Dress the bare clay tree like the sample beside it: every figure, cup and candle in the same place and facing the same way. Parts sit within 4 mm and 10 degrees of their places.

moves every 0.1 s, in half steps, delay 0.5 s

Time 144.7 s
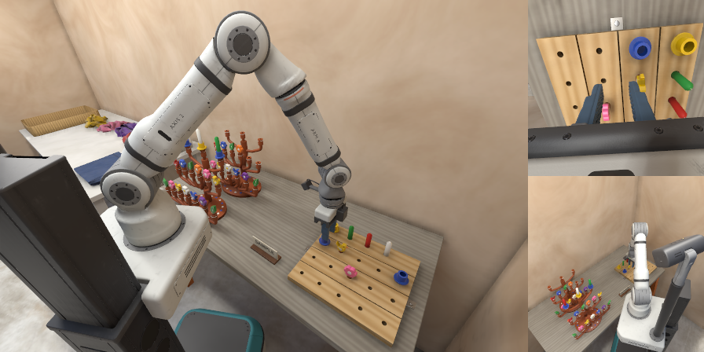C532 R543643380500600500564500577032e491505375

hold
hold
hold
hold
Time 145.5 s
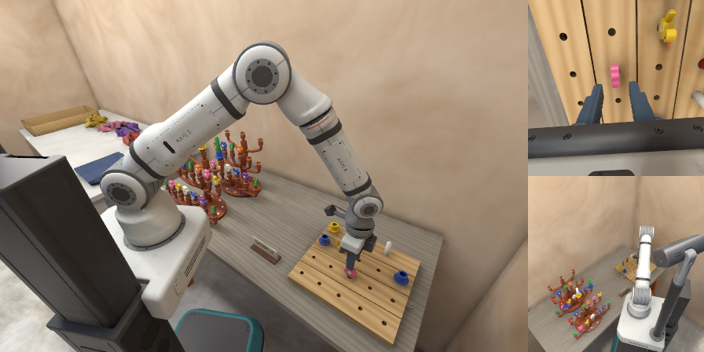C532 R555651362500600500564500577032e500516365

R500542500
R499528502
R500514500
R500504500
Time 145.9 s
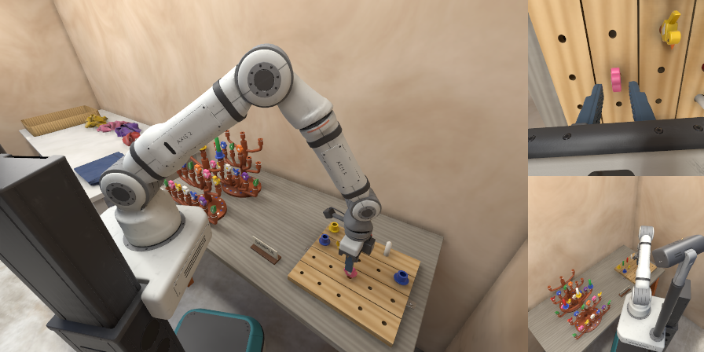C532 R554655362500600500564500577032e501518365

hold
R500498500500498500468
hold
hold
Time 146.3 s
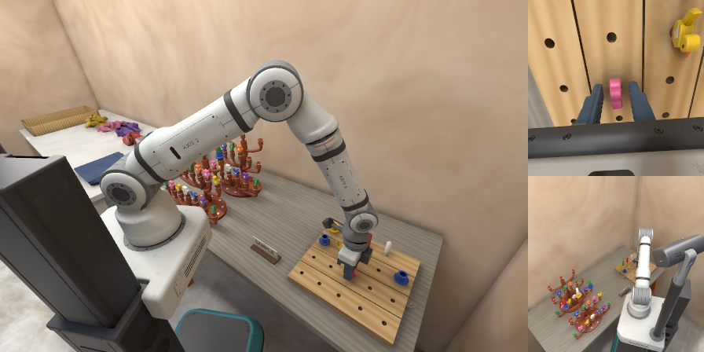C532 R554664362500600500564500577032e505525365

hold
hold
hold
R500496500
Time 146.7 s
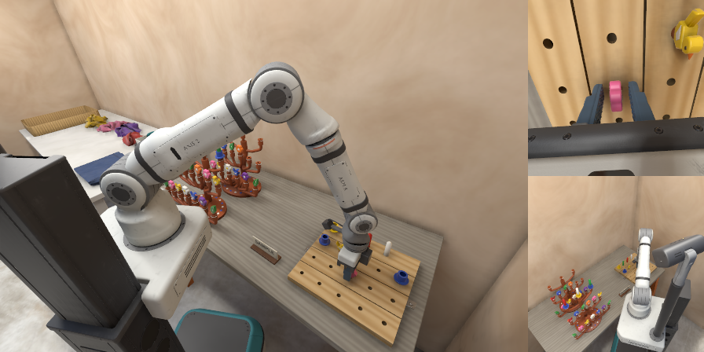C532 R554664362500600500563500578027e505525364

R500478500
R498458503
R486448517
R476448537
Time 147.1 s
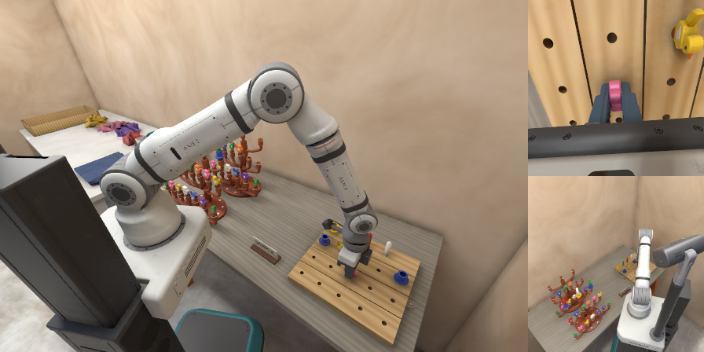C532 R554664362500600500563500578012e505525364

R463456562
R450466582
R445470590
R445472590
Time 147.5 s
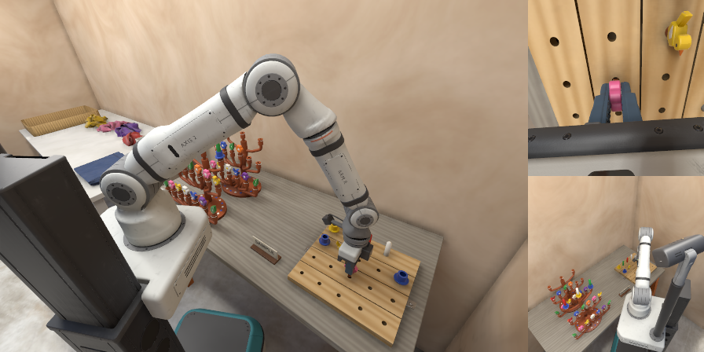C532 R554658363500600500563500578012e503522365

R444470588
R445468586
R447466587
R446466589
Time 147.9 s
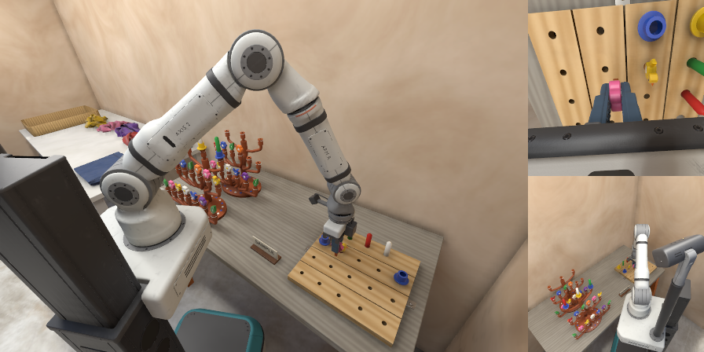C532 R545649378500600500563500578012e497511373

R446466589
R447468587
R447468587502498501500
R444468588
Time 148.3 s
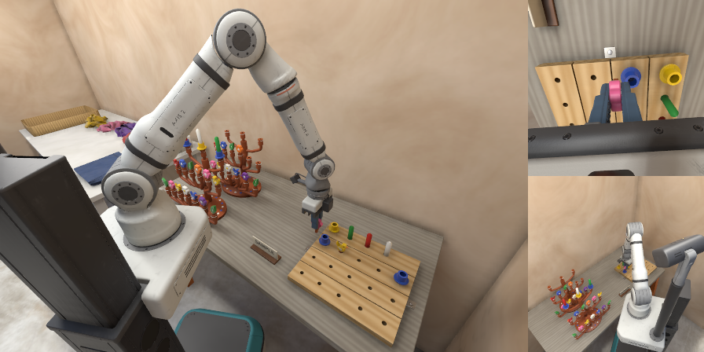C532 R533642397500600499563500578012e488503385

R444468588
R446468589
R446468589
R447466587
